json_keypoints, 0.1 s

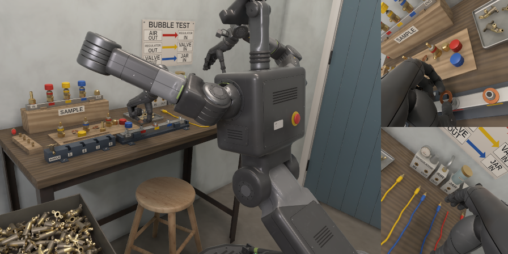R 452 -223 235, 0 0 -100, 100 0 0, 96, tips 15 -12 123, 21 106 124, 4 106 125, -13 107 122, -28 104 102. L 447 190 61, 0 0 -100, -95 -31 0, 9, tips 18 -29 107, 18 -63 108, 6 -44 64, -10 -41 58, -22 -41 52. Base. Camera -509 857 479, 67 -66 -35, -69 -73 6
{"right": {"points": [452.6, -223.1, 354.9, 394.2, -222.9, 235.1, 510.2, -222.9, 234.7], "thumb": [14.9, -12.0, 123.1], "index": [21.1, 105.6, 124.2], "middle": [3.9, 106.3, 125.3], "ring": [-12.6, 106.7, 121.6], "little": [-28.1, 104.4, 102.2]}, "left": {"points": [446.8, 190.1, 180.7, 433.1, 185.5, 60.7, 460.9, 194.7, 60.8], "thumb": [17.8, -29.3, 106.9], "index": [18.0, -62.9, 108.4], "middle": [6.4, -44.3, 64.3], "ring": [-10.4, -41.5, 57.8], "little": [-21.7, -41.2, 52.4]}, "base": [0.0, 0.0, 0.000]}

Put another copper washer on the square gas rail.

{"right": {"points": [452.5, -222.9, 354.6, 394.2, -222.8, 234.7, 510.2, -222.8, 234.5]}, "left": {"points": [442.4, 190.5, 180.8, 432.4, 187.6, 60.8, 451.4, 193.7, 60.8], "thumb": [17.4, -31.8, 105.2], "index": [18.4, -58.6, 106.0], "middle": [6.4, -44.4, 64.3], "ring": [-10.6, -41.7, 57.7], "little": [-21.0, -40.3, 52.9]}, "base": [-0.2, -0.2, 0.000]}
